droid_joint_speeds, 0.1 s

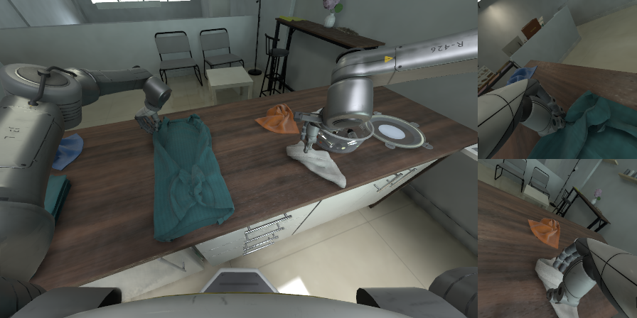R joints 110 73 -105 126 -114 68 -84, 534 -228 1003, 1 0 -100, 97 -25 1, 45, tips 14 20 134, 25 81 135, 6 81 135, -11 82 131. L joints 87 47 -105 46 -100 80 -74, 765 420 880, -1 0 -100, -9 -100 0, 0, tips 17 -41 135, 27 -54 136, 7 -53 136, -11 -51 131. Torso joints 681. Base. Head 0 49. Camera 135 0 1377, 66 0 -75, 0 -100 0

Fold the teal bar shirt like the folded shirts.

[0.00, 0.00, 0.00, 0.00, 0.00, 0.00, 0.00, 0.57, 0.000, 0.000, 0.000, 0.000, 0.000, 0.000, 0.000, 0.000, 0.000, 0.000, 0.000, 0.000, 0.05, -0.02, 0.01, -0.03, 0.02, 0.06, -0.04, 1.00, 0.000, 0.000, 0.000, 0.000, 0.000, 0.000, 0.000, 0.000, 0.000, 0.000, 0.000, 0.000, 0.000, 0.000, 0.000, 0.00, 0.00, 0.00]
